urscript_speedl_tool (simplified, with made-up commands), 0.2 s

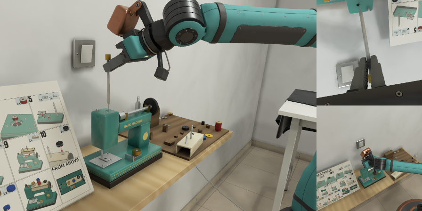R -118 95 688, -77 54 35, -42 -1 -91, 7. Base. Camera 405, 2 27 96, 100 -7 0

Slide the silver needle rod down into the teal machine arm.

speedl(in_tool([0.081, 0.003, 0.053, 0.00, 0.00, 0.00]), a=5)
rq_move(238)
set_base([0.000, 0.000, 0.00])
